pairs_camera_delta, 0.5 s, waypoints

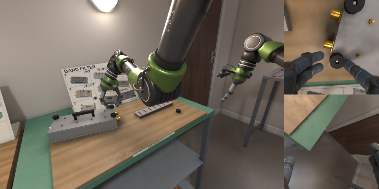R 417 -41 709, -15 44 88, 16 -87 46, 126, tips 0 -75 146, 12 74 147, -12 74 147. L -157 52 722, 5 92 38, -90 21 -39, 32, tips 0 28 147, 12 -22 147, -12 -22 147. Base. Camera 404, -6 -92 -38

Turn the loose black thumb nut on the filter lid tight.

R: position x=+0 y=+0 z=+3 rotation rx=-0.1 ry=+0.0 rz=+0.0 index index_x=+0 index_y=+0 index_z=+0 middle middle_x=+0 middle_y=+0 middle_z=+0 | L: position x=+7 y=+9 z=-24 rotation rx=+0.1 ry=+0.2 rz=-0.1 grip=-5 thumb thumb_x=+0 thumb_y=-6 thumb_z=-2 index index_x=+0 index_y=+0 index_z=+0 middle middle_x=+0 middle_y=+0 middle_z=+0 | base forward=+0 left=+0 turn_left=-0.1
